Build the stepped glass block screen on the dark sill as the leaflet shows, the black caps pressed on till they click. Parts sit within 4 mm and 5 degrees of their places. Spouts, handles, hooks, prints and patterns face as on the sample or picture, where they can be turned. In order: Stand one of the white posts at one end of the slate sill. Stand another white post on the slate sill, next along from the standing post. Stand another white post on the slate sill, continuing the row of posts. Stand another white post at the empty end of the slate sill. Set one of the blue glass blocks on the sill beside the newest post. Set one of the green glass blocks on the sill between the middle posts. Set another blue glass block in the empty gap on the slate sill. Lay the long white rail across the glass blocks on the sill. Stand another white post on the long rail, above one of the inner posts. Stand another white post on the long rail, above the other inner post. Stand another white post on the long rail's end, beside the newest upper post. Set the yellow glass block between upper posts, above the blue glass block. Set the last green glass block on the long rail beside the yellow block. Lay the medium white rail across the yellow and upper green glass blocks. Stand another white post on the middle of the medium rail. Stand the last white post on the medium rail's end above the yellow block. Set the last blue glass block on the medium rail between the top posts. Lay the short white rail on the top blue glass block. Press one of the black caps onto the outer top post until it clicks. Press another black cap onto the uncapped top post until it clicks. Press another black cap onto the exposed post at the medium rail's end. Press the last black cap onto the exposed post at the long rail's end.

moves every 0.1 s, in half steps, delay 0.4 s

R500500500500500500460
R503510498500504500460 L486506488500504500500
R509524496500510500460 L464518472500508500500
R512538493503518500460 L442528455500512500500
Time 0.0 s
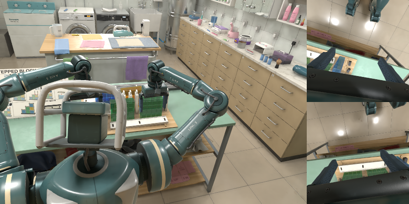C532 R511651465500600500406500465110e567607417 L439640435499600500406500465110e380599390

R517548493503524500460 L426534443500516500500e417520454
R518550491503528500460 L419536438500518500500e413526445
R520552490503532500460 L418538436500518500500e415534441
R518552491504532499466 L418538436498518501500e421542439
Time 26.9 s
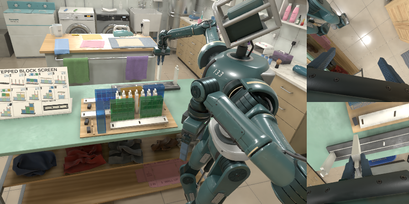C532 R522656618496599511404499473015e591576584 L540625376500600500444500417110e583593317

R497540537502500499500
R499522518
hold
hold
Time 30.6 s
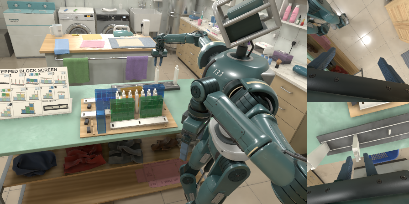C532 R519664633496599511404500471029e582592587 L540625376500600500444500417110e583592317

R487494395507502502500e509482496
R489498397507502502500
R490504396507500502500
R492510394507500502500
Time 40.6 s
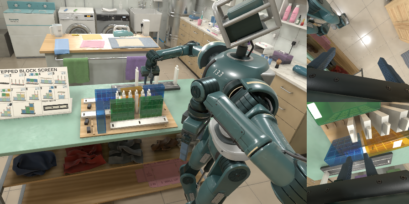C532 R503665561491595529404499473029e571611584 L540625376500600500444500417110e583592317

R500500500
R500502500
R500516500
R500534500
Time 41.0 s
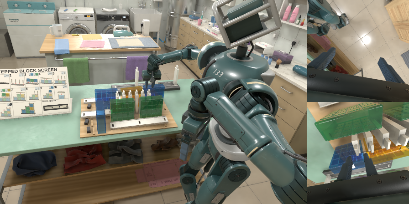C532 R505667552491595529404499473029e569615583 L540625376500600500444500417110e583593317

R500550500
R498556501
R500550500
R500536500500500503471
R500520500
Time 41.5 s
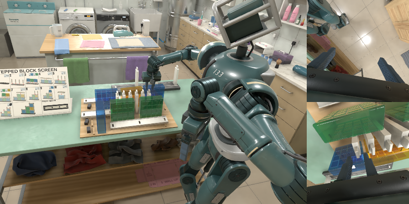C532 R505671552491595529404499473029e570617583 L540625376500600500444500417110e583593317

R500508500500500500500
hold
R500502500
hold
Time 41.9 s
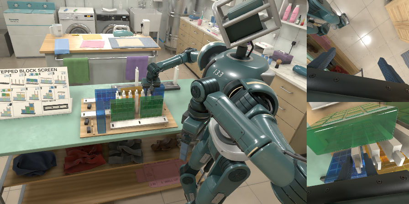C532 R505681552491595529404499473025e570620582 L540625376500600500444500417110e583593317

hold
R500484500
R500462500
R500434500
R502416499
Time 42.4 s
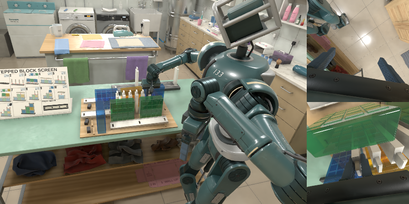C532 R505682552491595529404499473015e570620581 L540625376500600500444500417110e583593317

R500404503500502500500
R501400504
R503404515500504500500
R507412530
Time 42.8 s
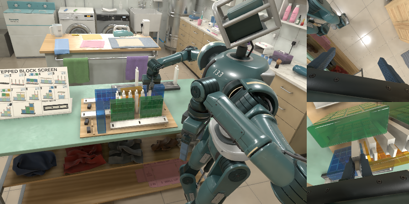C532 R505672552491595529404499473015e570617582 L540625376500600500444500417110e583593317

R511426552502504499500
R515436571502504499500
R518450586500504500500
R521466593500504500500
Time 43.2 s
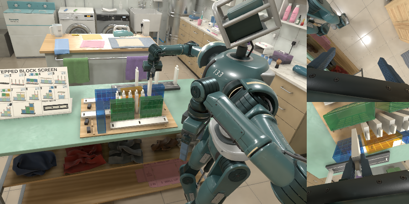C532 R506651554491595529403499475015e570611584 L540625376500600500444500417110e583593317

R523478595
R522486591500502500500
R517492577
R513496558501502502500
